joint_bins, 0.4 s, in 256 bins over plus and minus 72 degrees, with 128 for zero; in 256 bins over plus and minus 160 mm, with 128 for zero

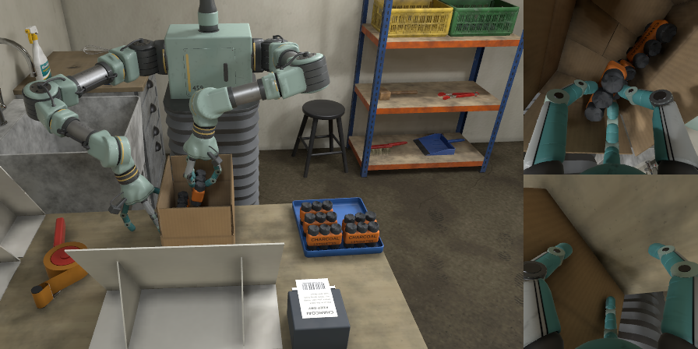R joints 85 45 -103 103 -106 69 7, 487 -170 899, 1 31 -95, -88 -45 -16, 120, tips 0 -68 146, 58 34 147, -59 34 146. L joints 101 13 -104 104 -104 77 35, 439 -43 998, 0 -18 -98, 86 -51 9, 30, tips 0 21 145, 26 -15 147, -17 -6 143. Torso joints 409. Base. Camera 1539 57 1695, -85 7 -53, 7 100 0

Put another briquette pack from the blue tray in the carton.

128 128 128 128 128 128 128 216 128 128 128 128 128 128 128 128 128 119 125 123 125 121 119 133 26 128 128 128 128 128 128 128 128 128 129 128 128 128
